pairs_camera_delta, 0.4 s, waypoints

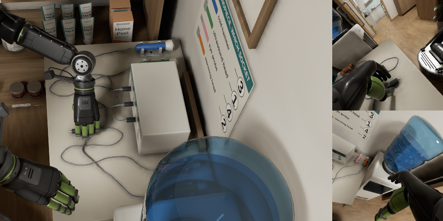R -254 172 960, -12 52 84, 99 14 6, 96, tips 15 -12 123, 21 106 124, 4 106 125, -13 107 122, -28 104 102. L -274 55 1444, -18 55 82, -18 -83 52, 26, tips 15 -26 124, 21 -67 125, 4 -67 126, -12 -68 122, -28 -69 109. Base. Camera 1309, 12 -52 -84

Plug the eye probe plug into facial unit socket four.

R: position x=+0 y=+0 z=+0 | L: position x=-3 y=+6 z=+10 grip=-12 thumb thumb_x=+0 thumb_y=-7 thumb_z=-1 index index_x=+0 index_y=+4 index_z=-1 middle middle_x=+0 middle_y=+4 middle_z=-1 ring ring_x=+0 ring_y=+3 ring_z=+0 little little_x=+0 little_y=+3 little_z=+0 | base forward=+0 left=+0 turn_left=+0.0
